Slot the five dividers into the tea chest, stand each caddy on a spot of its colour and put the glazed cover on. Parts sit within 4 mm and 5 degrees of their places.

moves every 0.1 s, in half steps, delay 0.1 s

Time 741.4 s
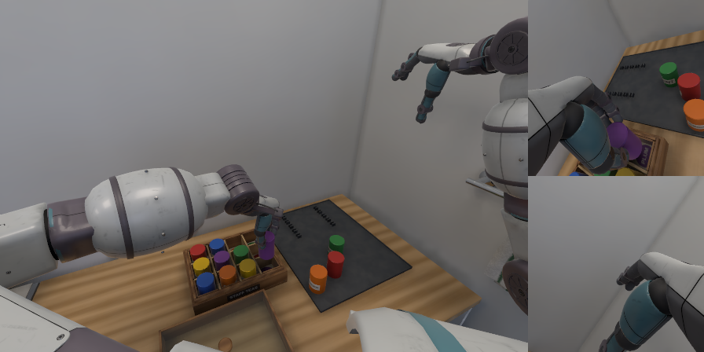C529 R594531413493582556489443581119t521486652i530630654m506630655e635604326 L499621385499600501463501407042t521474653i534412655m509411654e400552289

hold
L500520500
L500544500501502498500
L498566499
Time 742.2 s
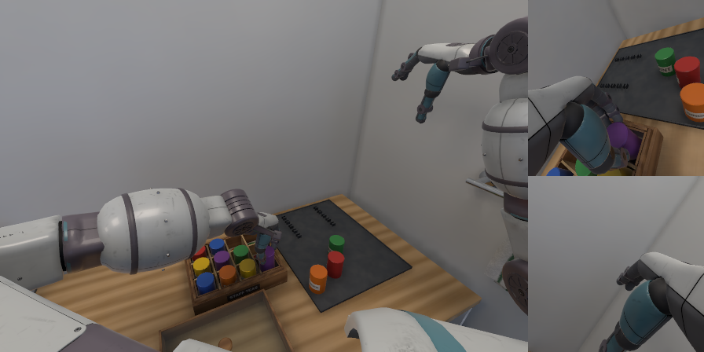C529 R594531413493582556489443582119t521486652i530630654m506630655e635604326 L499638386500600501463501407043t522475653i534412655m509411655e401554291

L500528500i500499500m500499500
L500514500t500500499i500499500m500499500
Lt500503500i500497500m500497500
Lt500506500i500493500m500495500
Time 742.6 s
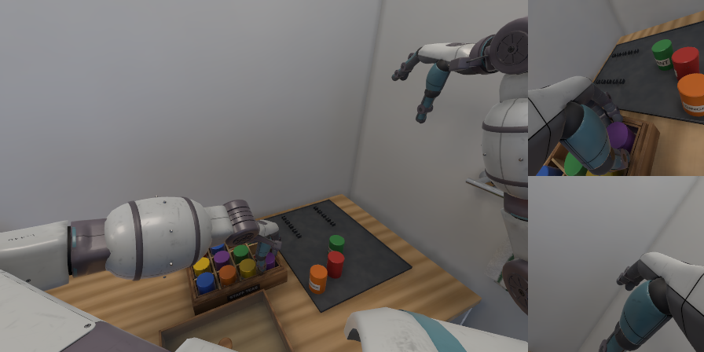C529 R594531413493582556489443581119t521486652i530630654m506630655e635604326 L499643385501600501463502407046t521476653i534410655m509409654e402555293

Lt500504501i500495500
hold
L500490500t500499500
L500470500
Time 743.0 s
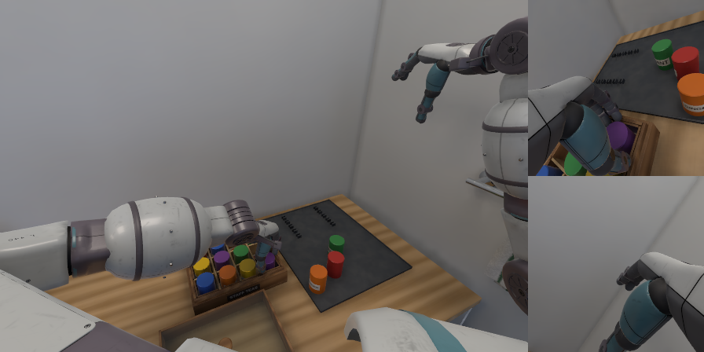C529 R594531413493582556489443582119t521486652i530630654m506630655e635604326 L499643385500600501463502407056t521481653i534405655m509405655e402555292

L509456500500504500500t500499500i500499500m500499500
L524456502500512500500t500501500
L546468500500522500500
L565480502500532500500
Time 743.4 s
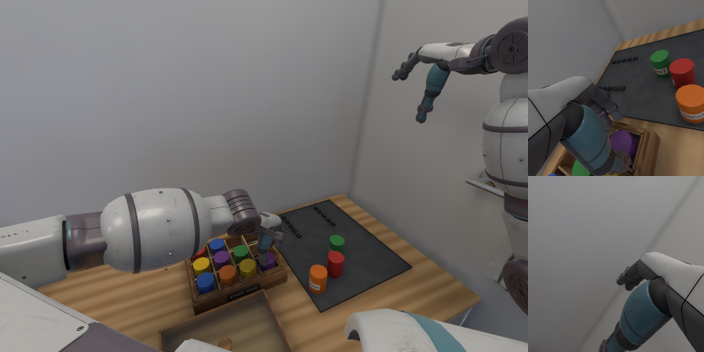C529 R594531412493582556489443581119t521486652i530630654m506630655e635604326 L502635385500600502458502409056t521480653i534404655m509404655e402554292

L579492503500538500500
L583498503497542501500e530520565
L584500501497542501500
L586498502500542500500
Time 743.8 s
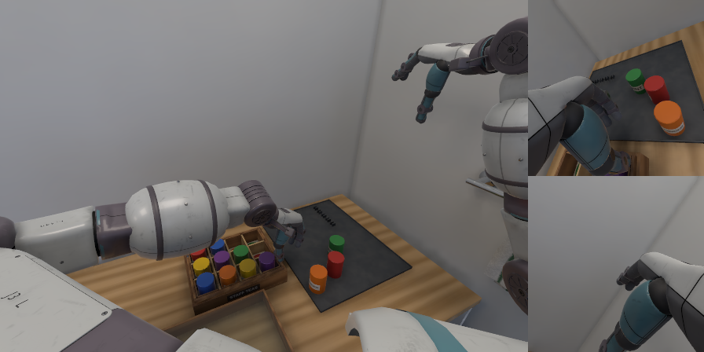C529 R594531413493582556489443582119t521486652i530630654m506630655e635604326 L517634386500600501437501423056t521481653i534404655m509404655e405558301

L589502501500542500500
L584500501500540500500
L584500501500542500500
L582500500500540500500e548514566
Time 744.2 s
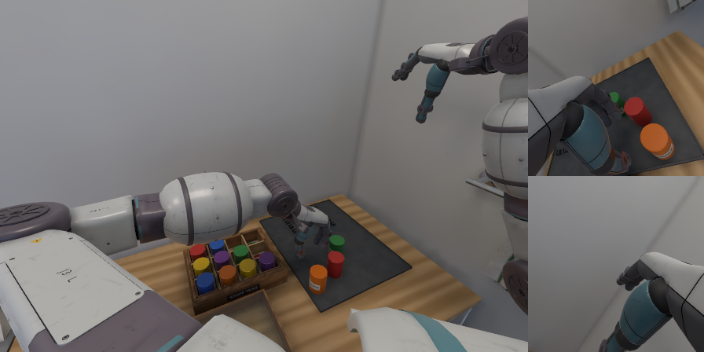C529 R594531413493582556489443582119t521486652i530630654m506630655e635603326 L534633386500600501417500444056t521481653i534404655m509404655e413562315

L577504502500538500500e549510564
L568506501499532497500
L552512501498526499500
L535514499500516500500
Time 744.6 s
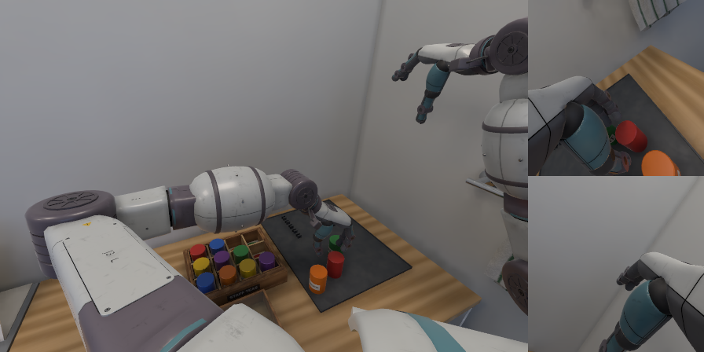C529 R594531413493582556489443582119t521486652i530630654m506630655e635604327 L549634387500600501406501467056t521481653i534404655m509404655e423565327

L519514499500508500500
hold
hold
hold
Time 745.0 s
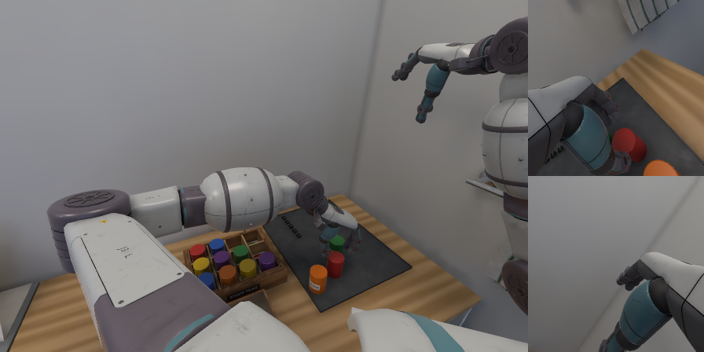C529 R594531413493582556489443582119t521486652i530630654m506630655e635604327 L552637387500600501404500472056t521481653i534404655m509404655e427567332

L498518499
L498534499501500498500t500498500i500503500m500502500
L498542499t500495500i500506500m500505500
L498532499t500495500m500505500
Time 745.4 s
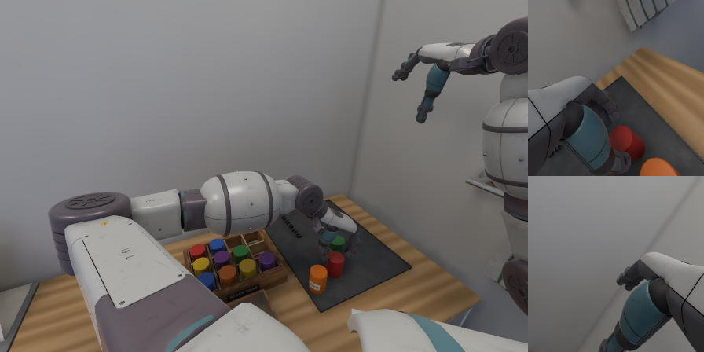C529 R594531412493582556489443582119t521486652i530630654m506630655e635604327 L552641387501600501404501472054t521480653i534405655m509405655e427568331

L500520500t500495500i500506500m500505500
L500510500t500496500i500506500m500505500
L500504500t500501500i500501500m500505500
Lt500498499i499503499m500501499
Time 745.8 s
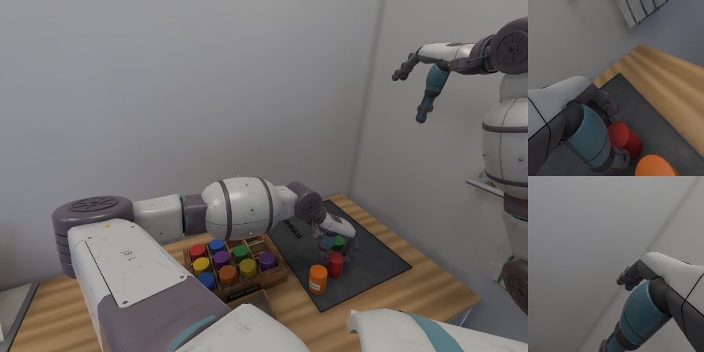C529 R594531412493582556489443581119t521486652i530630654m506630655e635604327 L552644387501600501404501472044t521476653i534412655m509411655e427570331

Lt501490499i499505499m500503499
Lt501484497i499508498m500505498
Lt501483497i499508498m500507498
Lt501483497i499510498m500508498
L500498500
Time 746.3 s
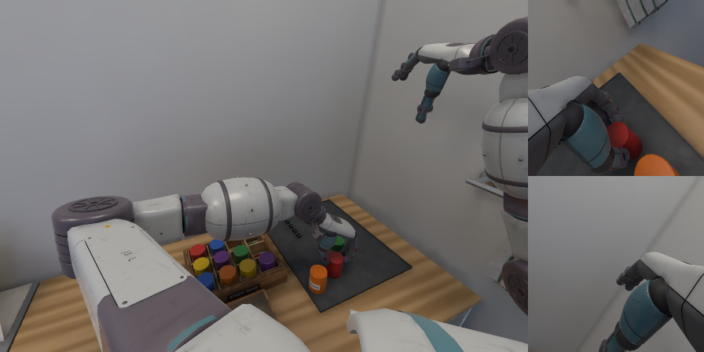C529 R594531413493582556489443581119t521486652i530630654m506630655e635604327 L552644387501600501404501472042t521474653i534412654m509412654e427570331

L500486500
L497466501
L489440503500496500500
L476416505500490500500e480466482
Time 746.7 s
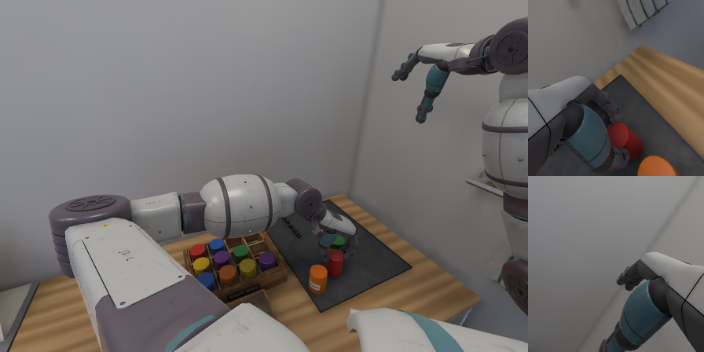C529 R594531413493582556489443582119t521486652i530630654m506630655e635604327 L552640387501600501404501472042t521474653i534413655m509412654e426569331

L457410511500480500500e467460468
L434420516500470500500e457462453
L416446519499464502500e450468442
L408466522500460500500
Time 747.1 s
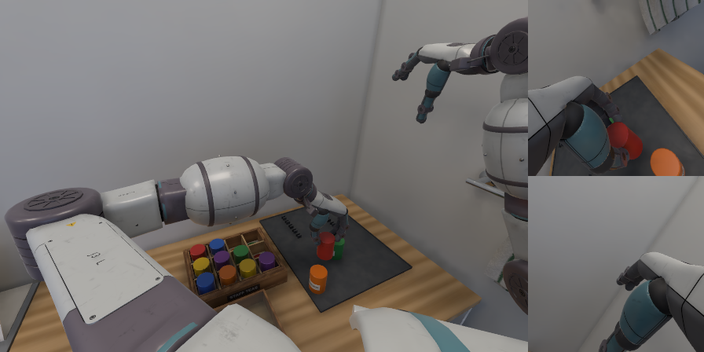C529 R594531412493582556489443581119t521486652i530630654m506630655e635604326 L542624389500600501410501457041t521474653i534413655m509412654e420563325

L407484524500460500500
L407494524500458500500
L408496522500458500500
L406498521500458500500
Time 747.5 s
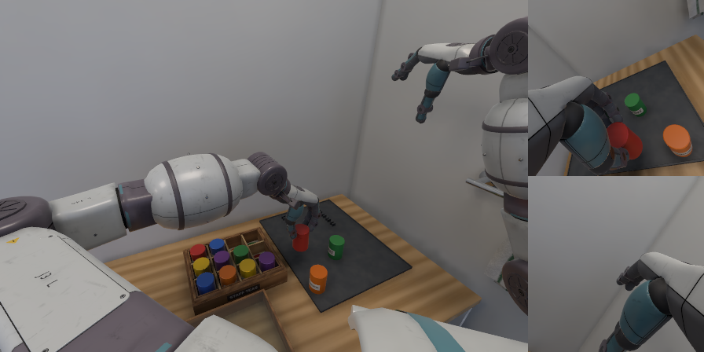C529 R594531413493582556489443581119t521486652i530630654m506630655e635604326 L523621393501600501425501433041t521474653i534413655m509412654e411558312

L406500521500460500500
L408500522499460502500
L413500520499462502500
L423500519501466503500
